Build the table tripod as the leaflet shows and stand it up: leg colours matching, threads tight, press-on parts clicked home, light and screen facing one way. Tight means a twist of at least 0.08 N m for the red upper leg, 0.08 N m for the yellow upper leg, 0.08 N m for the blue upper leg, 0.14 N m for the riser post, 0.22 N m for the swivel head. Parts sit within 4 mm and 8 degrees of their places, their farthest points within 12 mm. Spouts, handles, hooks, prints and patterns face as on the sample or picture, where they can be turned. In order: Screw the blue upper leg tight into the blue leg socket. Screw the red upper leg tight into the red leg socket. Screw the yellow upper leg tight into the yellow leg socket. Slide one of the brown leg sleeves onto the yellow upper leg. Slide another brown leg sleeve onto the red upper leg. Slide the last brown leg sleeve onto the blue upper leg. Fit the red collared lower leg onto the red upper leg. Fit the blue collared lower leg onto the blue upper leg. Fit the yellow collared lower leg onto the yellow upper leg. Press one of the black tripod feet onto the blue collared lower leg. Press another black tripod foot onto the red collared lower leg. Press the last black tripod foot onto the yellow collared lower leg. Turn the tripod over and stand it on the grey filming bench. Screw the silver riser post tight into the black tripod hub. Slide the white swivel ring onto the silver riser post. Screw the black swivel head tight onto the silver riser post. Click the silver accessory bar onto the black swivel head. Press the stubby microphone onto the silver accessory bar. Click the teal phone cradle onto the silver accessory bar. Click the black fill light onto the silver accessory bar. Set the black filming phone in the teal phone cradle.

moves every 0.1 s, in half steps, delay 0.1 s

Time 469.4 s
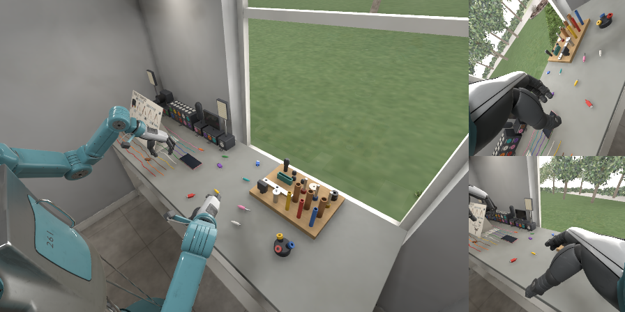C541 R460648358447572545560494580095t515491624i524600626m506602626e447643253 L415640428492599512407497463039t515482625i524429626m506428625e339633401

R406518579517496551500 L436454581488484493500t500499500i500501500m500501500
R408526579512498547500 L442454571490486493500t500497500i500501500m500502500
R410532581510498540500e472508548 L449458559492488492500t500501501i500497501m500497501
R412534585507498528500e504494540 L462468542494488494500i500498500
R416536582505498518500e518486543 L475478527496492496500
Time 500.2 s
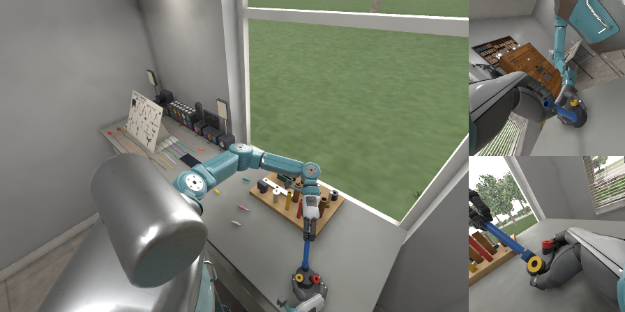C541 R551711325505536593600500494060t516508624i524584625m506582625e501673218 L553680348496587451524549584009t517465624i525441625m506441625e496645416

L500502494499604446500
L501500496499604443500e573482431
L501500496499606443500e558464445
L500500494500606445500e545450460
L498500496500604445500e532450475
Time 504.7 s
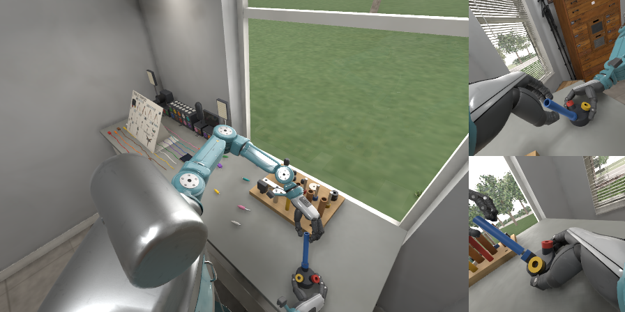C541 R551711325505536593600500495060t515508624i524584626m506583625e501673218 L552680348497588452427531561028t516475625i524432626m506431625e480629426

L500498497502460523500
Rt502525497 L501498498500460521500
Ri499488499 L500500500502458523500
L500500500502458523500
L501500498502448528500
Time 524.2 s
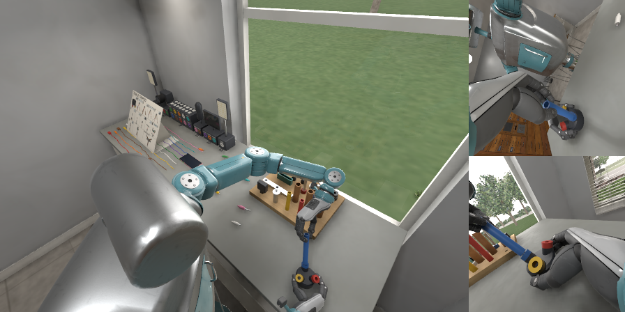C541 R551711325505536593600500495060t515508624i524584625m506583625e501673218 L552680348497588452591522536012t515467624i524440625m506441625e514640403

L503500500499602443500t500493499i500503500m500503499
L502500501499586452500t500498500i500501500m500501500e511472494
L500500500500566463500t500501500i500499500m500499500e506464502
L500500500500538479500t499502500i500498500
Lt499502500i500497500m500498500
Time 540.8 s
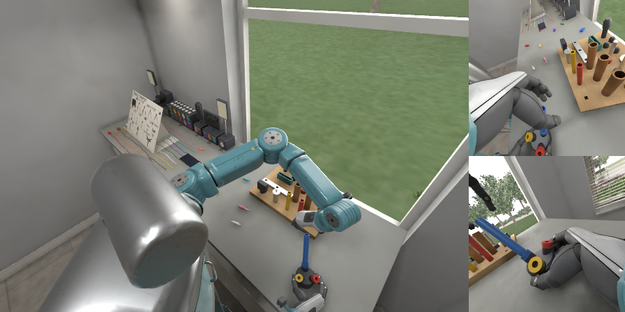C541 R551711325505536593600500495060t515508624i524584625m506583625e501674218 L557675352537591518584476452044t515483625i524424626m506424625e525608386

Rt502521498i499489499m500491498 L526490519564500441500e522496429
Rt502520498i499490499 L525486517553498448500e518502433
Rt502519499m500492499 L518486513540498460500e513508448
Rt502518499 L513488509528500471500
Ri499491500 L506494505514500483500
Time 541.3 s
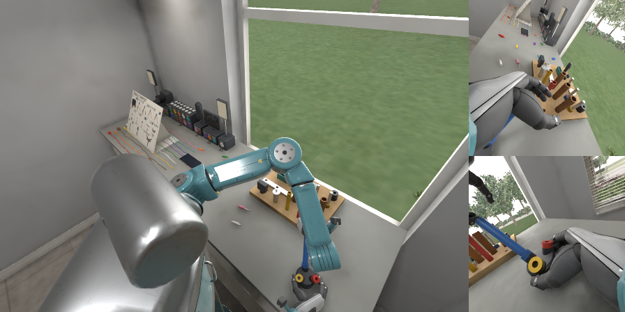C541 R551711325505536593600500495060t515508624i524584625m506583625e501673218 L565671358570546555571468437044t515483625i524424626m506424625e530605368

Rt502522498i499489500m500491499
Rt502524497i499488499m500490498 L500500500
Rt502525497i499487499m500489498
hold
Lt506497500i500495500m500499501
Lt532481497i501481499m500488502
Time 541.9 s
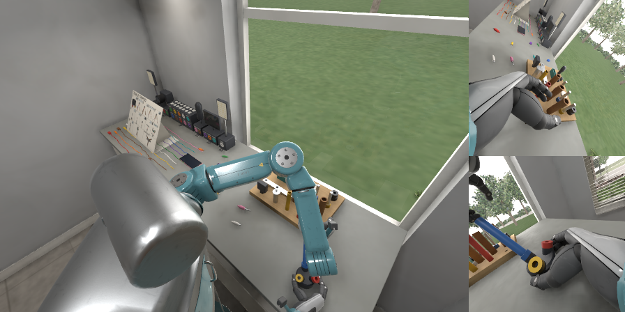C541 R551711325505536593600500495060t515508624i524584626m506582625e501673218 L566669359574534558567467434044t515483625i524423626m506424625e531606365

Lt550459484i502455488m500464502
Lt546441467i502447478m499436485
Lt516435456i501461479m498443479
Lt490450463i501476482m498468482
Lt488476482i500491492m499486488
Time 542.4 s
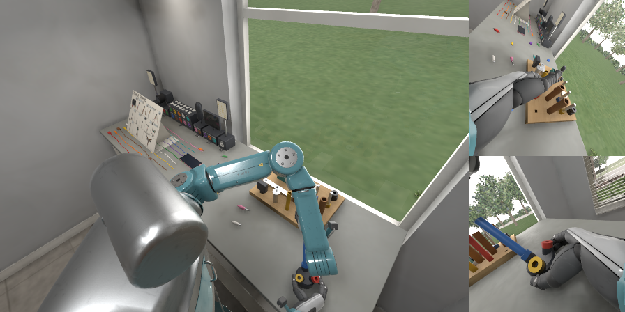C541 R551711325505536593600500495060t515508624i524584626m507582625e501673218 L566669359574534558567467434038t572414586i526365605m505357612e531606365

Li500501500
Li499520511m500508505
Lt502502502i498542512m500535515
Lt502504503i497550502m500555509
Lt502504503i498538493m500551497
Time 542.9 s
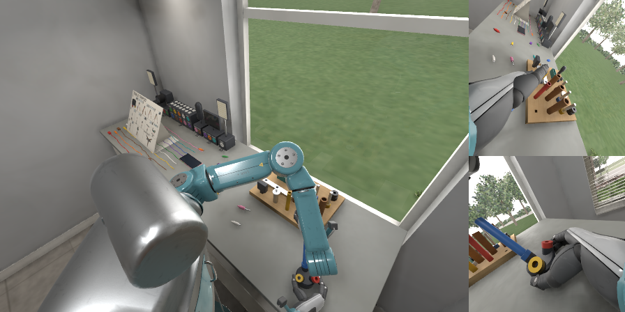C541 R551711325505536593600500495060t515508624i524584626m507582625e501673218 L566669359574534558567467434003t563401577i525392613m504374618e530606365

Lt502502501
Lm500512494
Lt500500501
Li500502499m500503499
L500506497i499513493m500514492
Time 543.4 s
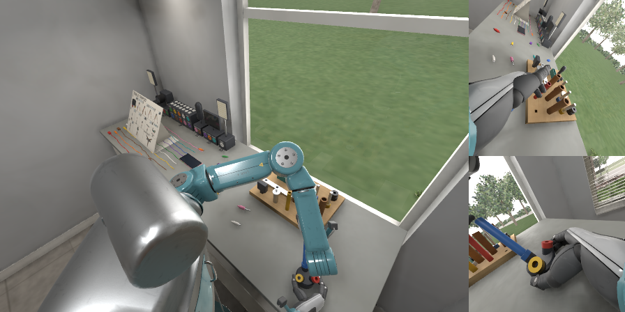C541 R551711325505536593600500495060t515508624i524584626m507582625e501673218 L566669359574534558567467434000t565404579i523419605m505416611e531606365

Rt502523497i499488499m500490498 L501514493m500514492
L499528486i500512492m500513491
L498544477i500510491m500512490
L498552475500498500500i500509491m500510490
Rt502521498i499489499m499491498 L498554475i500508490m500509489
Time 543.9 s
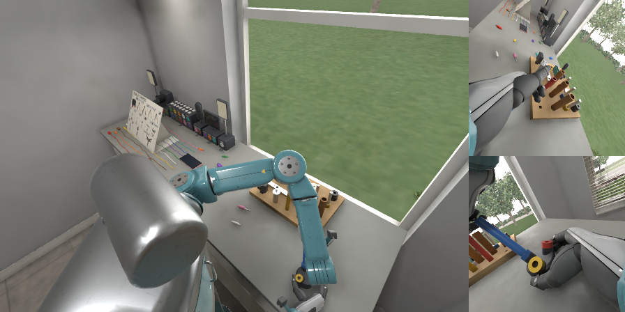C541 R551711325505536593600500495060t515508624i524584626m507582625e501673218 L566676355574534559568467434000t564404580i522438592m504436597e532611362

Rt502520498i499490499 L499548483i500506490m501507489
Rt502519498m500492499 L500538494i500506490m501507489
Ri499491499 L502526501i500506489m501507488
Rt502518499m500493499 L503516505i500506489m500506488
L500508506i500504491m500505490
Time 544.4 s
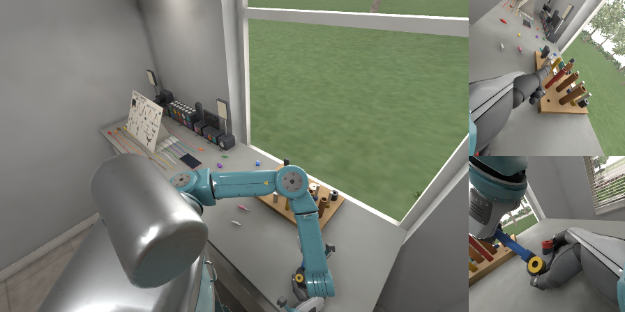C541 R551711325505536593600500495060t515508624i524584625m506583625e501673218 L566687353573534559568467434000t564404580i522448576m506448579e533620357

Li500500499m500500499
Rt502520499i499490500m500492499 Li500500498m500500498
Rt502522498i499489500m500491499 Li500500497m500500496
Rt502523497i499489499 Li500500495
Rt502525497i499487499m500489498 Li500500495m500500494
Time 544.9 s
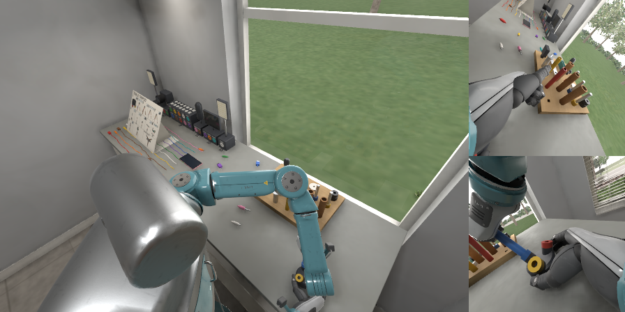C541 R551711325505536593600500495060t515508625i524584626m506582625e501673218 L566687353573534559568468434000t564404580i522450568m506451571e533620357

Rt502526497 Li500500495m500499494
Rt502525497 Li501499494m500499493
Rt502524497i499488499m500490498 Li501499494m500499494
Rt501523497 Li500499495m500499494
Li500499495m500498494
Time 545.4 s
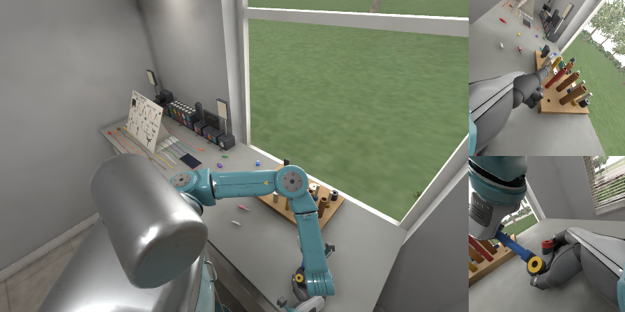C541 R551711325505536593600500495060t515508624i524584625m506582625e501673218 L566687354573534559568467434000t565404580i523451562m506451563e533620357

Rt502522498i499489499 Li500498495m500498494
Rm500491499 Li501498495m500498494
Rt502521498 Li500498495m500498494
Li500498495m500498494
Li500498495m500497494
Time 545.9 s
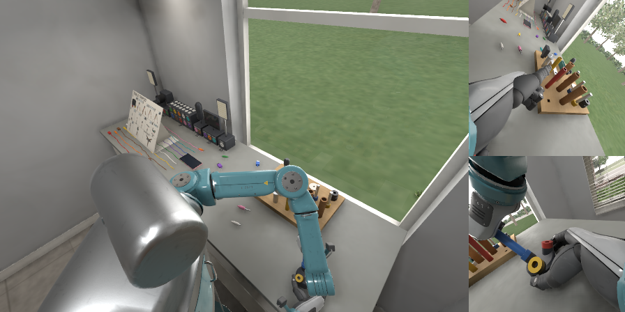C541 R551711325505536593600500495060t515508624i524584625m506582625e501673218 L566687354573534559568467435000t565405580i523452560m506453558e533620357

Lm500497494
hold
hold
L501500498
Rt501520498i499490499m500492498 L503500497501506498500
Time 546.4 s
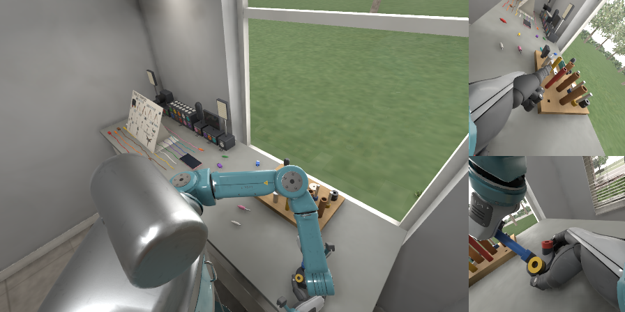C541 R551711325505536593600500495060t515508624i524584625m506582625e501673218 L566687354573534559568467435000t565405580i523453559m506455555e533620357

L502498494501510496500
L502496491501518490500
Rt501521498m500492499 L502496489499526486500
L503494487499532483500
L505494485500534482500
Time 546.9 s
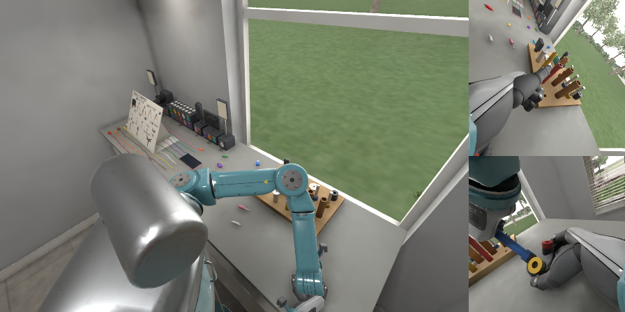C541 R551711325505536593600500494060t515507624i524583625m506582625e501673218 L567686352582529550557463427000t566405580i523453559m506455555e533619358

L503494484500536482500e499498510
L500494484499536480500e500502513
L499494486499534480500e499498507
L499494486499532483500
L499494486499526486500
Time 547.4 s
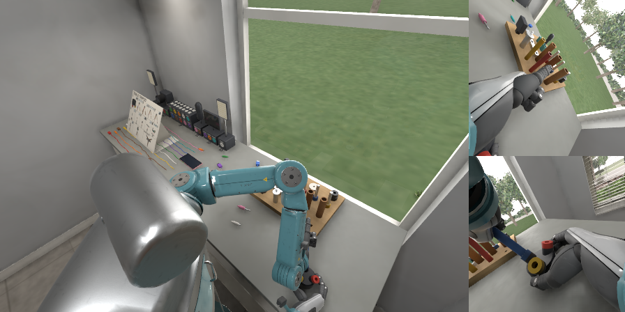C541 R551711325505536593600500494060t515507624i524584625m506582625e501673218 L569683346597514518523455413000t566405580i523454558m506455555e533617360

L499496489500520487500
L500498494499512492500
hold
L500502500500502497500
hold
